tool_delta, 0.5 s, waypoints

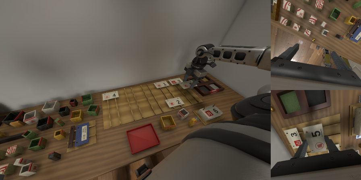R 338 407 465, 0 100 1, 29 1 -96, 57. L -401 333 -20, 0 100 0, 86 0 52, 110. Base. Head -31 45. Camera 486, 0 71 71, 100 0 0

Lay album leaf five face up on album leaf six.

R513660485499500497497 L500500500 B500500500
